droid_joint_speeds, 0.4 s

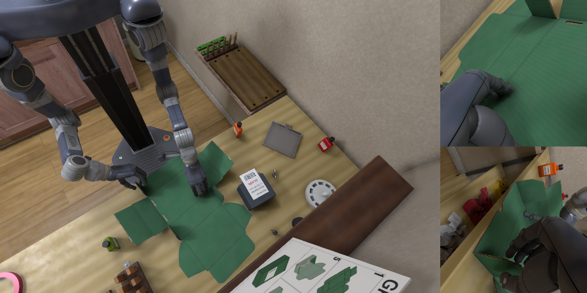R joints 43 -1 -47 106 42 -80 -109, 416 -57 58, 56 13 -82, -21 98 1, 20, tips 15 29 125, 21 64 125, 4 65 126, -13 65 122, -28 67 109. L joints 15 9 -23 93 2 -62 2, 507 149 13, 3 0 -100, -99 13 -3, 96, tips 14 13 122, 20 -101 126, 3 -109 123, -12 -104 122, -28 -102 104. Torso joints 659. Base. Camera 755 65 953, -34 27 -90, 49 87 7

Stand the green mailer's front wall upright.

[-0.02, 0.04, -0.01, -0.11, 0.03, 0.09, -0.02, 0.79, 0.000, 0.000, 0.000, 0.000, 0.000, 0.000, 0.000, 0.000, 0.000, 0.000, 0.000, 0.000, 0.000, 0.000, 0.000, 0.00, 0.00, 0.00, 0.00, 0.00, 0.00, 0.00, 0.08, 0.000, -0.010, 0.004, 0.000, 0.005, 0.003, 0.002, 0.002, 0.002, 0.000, 0.000, 0.000, 0.000, 0.000, 0.000, 0.000, 0.000, 0.000, 0.000]
